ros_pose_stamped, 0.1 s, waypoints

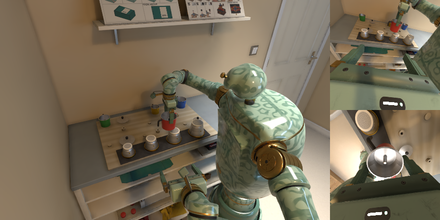R 393 -239 1045, 0 -1 -100, 17 -99 1, 93. L 401 181 1089, 16 -94 -32, -98 -17 2, 110. Base. Camera 487 629 1637, -7 -84 -53, -100 8 0
right_pose: {position: {x: 0.3926, y: -0.2391, z: 1.0446}, orientation: {x: 0.996, y: 0.085, z: 0.002, w: 0.004}}
right_gripper: {position: 0.0925}
left_pose: {position: {x: 0.4010, y: 0.1811, z: 1.0894}, orientation: {x: 0.626, y: -0.516, z: 0.442, w: 0.383}}
left_gripper: {position: 0.1100}
base: {forward: 0.0000, left: 0.0000, turn_left: 0.000}

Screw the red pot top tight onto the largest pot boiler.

right_pose: {position: {x: 0.3840, y: -0.2257, z: 1.0472}, orientation: {x: 0.994, y: 0.107, z: -0.001, w: 0.002}}
right_gripper: {position: 0.0825}
left_pose: {position: {x: 0.4009, y: 0.1806, z: 1.0896}, orientation: {x: 0.626, y: -0.512, z: 0.443, w: 0.386}}
base: {forward: -0.0001, left: -0.0001, turn_left: 0.000}
